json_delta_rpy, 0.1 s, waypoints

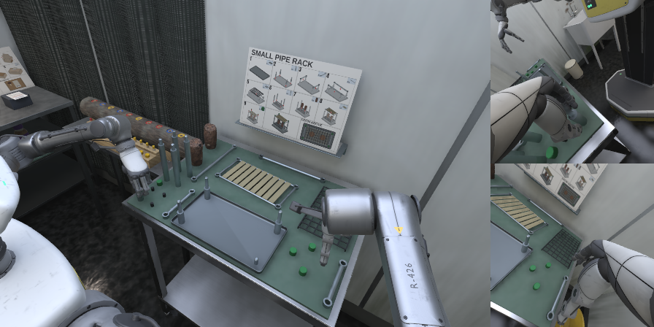R 519 -431 206, 0 0 -100, 100 0 0, 104, tips 9 -10 133, 25 112 135, 7 113 135, -11 113 131. L 488 230 57, -1 0 -100, 24 97 0, 33, tips 15 -26 134, 26 -75 135, 7 -76 135, -11 -44 71. Base. Camera 40 -458 745, 70 39 -60, 52 -85 4

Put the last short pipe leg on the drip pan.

{"right": {"position": {"x": -0.1, "y": -0.1, "z": 0.0}}, "left": {"position": {"x": -0.2, "y": 0.4, "z": -6.0}, "rotation": {"roll": -0.3, "pitch": -0.5, "yaw": 0.0}, "thumb": {"thumb_x": -0.2, "thumb_y": -0.9, "thumb_z": -0.2}, "ring": {"ring_x": 0.0, "ring_y": 0.0, "ring_z": 0.1}}, "base": {"forward": 0.3, "left": 0.3, "turn_left": 0.0}}
